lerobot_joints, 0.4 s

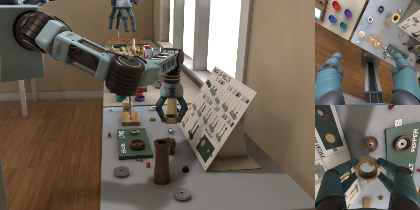R joints 48 56 -52 94 -112 93 69, 489 -328 121, 0 -1 -100, -77 64 0, 41, tips 19 -28 131, 19 29 131, -19 30 131, -19 -30 131. L joints 122 12 -109 60 -58 97 -46, 540 74 412, 0 0 -100, 0 -100 0, 112, tips 19 66 131, 19 -66 131, -19 -66 131, -19 66 131. Torso joints 753. Base. Camera -269 -1203 542, 59 75 -31, 79 -62 1
{"right_j1.pos": 47.7, "right_j2.pos": 56.3, "right_j3.pos": -51.5, "right_j4.pos": 93.8, "right_j5.pos": -112.3, "right_j6.pos": 92.8, "right_j7.pos": 68.8, "right_grip.pos": 37, "right_thumb_x.pos": 18.7, "right_thumb_y.pos": -28.4, "right_thumb_z.pos": 130.6, "right_index_x.pos": 18.6, "right_index_y.pos": 28.8, "right_index_z.pos": 130.9, "right_middle_x.pos": -18.6, "right_middle_y.pos": 29.6, "right_middle_z.pos": 130.8, "right_ring_x.pos": -18.6, "right_ring_y.pos": -29.8, "right_ring_z.pos": 130.7, "left_j1.pos": 122.5, "left_j2.pos": 12.3, "left_j3.pos": -108.5, "left_j4.pos": 59.8, "left_j5.pos": -57.5, "left_j6.pos": 97.2, "left_j7.pos": -45.6, "left_grip.pos": 100, "left_thumb_x.pos": 18.6, "left_thumb_y.pos": 66.1, "left_thumb_z.pos": 131.0, "left_index_x.pos": 18.6, "left_index_y.pos": -66.1, "left_index_z.pos": 131.1, "left_middle_x.pos": -18.6, "left_middle_y.pos": -66.1, "left_middle_z.pos": 131.1, "left_ring_x.pos": -18.6, "left_ring_y.pos": 66.1, "left_ring_z.pos": 131.0, "t1.pos": 753.0, "forward.pos": 0.0, "left.pos": 0.0, "turn_left.pos": 0.0}

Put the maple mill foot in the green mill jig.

{"right_j1.pos": 43.9, "right_j2.pos": 48.3, "right_j3.pos": -56.8, "right_j4.pos": 105.0, "right_j5.pos": -119.1, "right_j6.pos": 93.0, "right_j7.pos": 84.7, "right_grip.pos": 23, "right_thumb_x.pos": 18.3, "right_thumb_y.pos": -16.9, "right_thumb_z.pos": 128.2, "right_index_x.pos": 18.6, "right_index_y.pos": 9.8, "right_index_z.pos": 125.9, "right_middle_x.pos": -18.6, "right_middle_y.pos": 10.3, "right_middle_z.pos": 126.1, "right_ring_x.pos": -18.6, "right_ring_y.pos": -10.2, "right_ring_z.pos": 125.9, "left_j1.pos": 122.5, "left_j2.pos": 12.3, "left_j3.pos": -108.5, "left_j4.pos": 59.8, "left_j5.pos": -57.5, "left_j6.pos": 97.2, "left_j7.pos": -45.6, "left_grip.pos": 100, "left_thumb_x.pos": 18.6, "left_thumb_y.pos": 66.1, "left_thumb_z.pos": 131.0, "left_index_x.pos": 18.6, "left_index_y.pos": -66.1, "left_index_z.pos": 131.1, "left_middle_x.pos": -18.6, "left_middle_y.pos": -66.1, "left_middle_z.pos": 131.1, "left_ring_x.pos": -18.6, "left_ring_y.pos": 66.1, "left_ring_z.pos": 131.0, "t1.pos": 753.0, "forward.pos": 0.2, "left.pos": -0.2, "turn_left.pos": 0.0}
